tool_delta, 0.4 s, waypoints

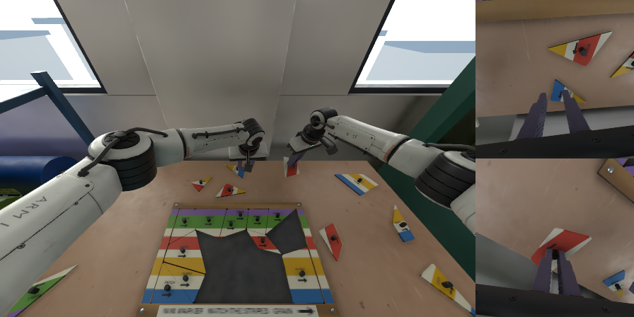R 241 488 513, -10 97 24, -91 1 -41, 11. L 29 487 481, -4 93 37, -100 0 -9, 32. Base. Head 0 42. Camera 567, 0 67 74, 100 0 0

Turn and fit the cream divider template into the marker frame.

R543542488509501539489 L448521540511487523500 B500500500
